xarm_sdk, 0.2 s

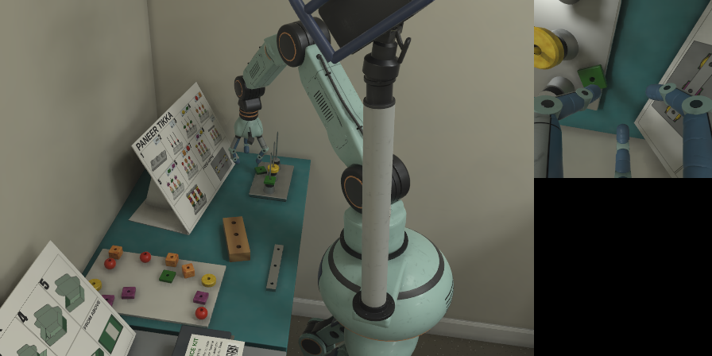R 432 -297 60, 1 0 -100, 100 -1 1, 63, tips 0 -39 147, 34 20 147, -34 20 147. Base. Camera -152 996 978, 30 -76 -58, -92 -39 4
arm.set_servo_cartesian([432.3, -297.4, 60.2, 179.6, 0.1, 89.5])
arm.set_gripper_position(374)
arm.move_thumb(0.0, -38.6, 146.8)
arm.move_index(34.3, 19.8, 146.6)
arm.move_middle(-34.5, 19.7, 146.6)
base.move(0.0, 0.0, 0.0)

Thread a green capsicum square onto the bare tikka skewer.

arm.set_servo_cartesian([415.9, -297.8, 62.8, 180.2, 0.3, 93.3])
arm.set_gripper_position(324)
arm.move_thumb(0.0, -33.7, 145.3)
arm.move_index(28.4, 16.4, 145.1)
arm.move_middle(-28.7, 16.3, 145.1)
base.move(-0.2, -0.1, 0.0)
